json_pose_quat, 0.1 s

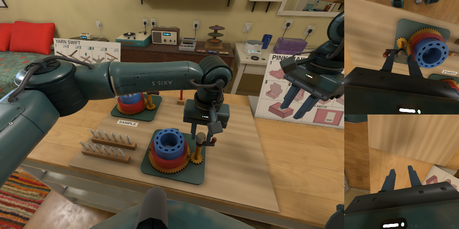R 384 -375 243, -1 -1 -100, 98 17 -1, 34. L 383 -125 157, 0 -1 -100, 33 94 -1, 35. Base. Head -6 43. Camera 112 -8 510, 73 -7 -68, -10 -100 0
{"right": {"position": [0.384, -0.375, 0.243], "rotation": [0.001, 0.643, 0.766, -0.007], "gripper": 0.034}, "left": {"position": [0.383, -0.125, 0.157], "rotation": [0.001, 0.166, 0.986, -0.006], "gripper": 0.035}, "base": [0.000, 0.000, 0.000], "head": [-0.099, 0.749]}

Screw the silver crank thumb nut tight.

{"left": {"position": [0.382, -0.125, 0.157], "rotation": [0.002, -0.099, 0.995, -0.005]}, "head": [-0.097, 0.750]}
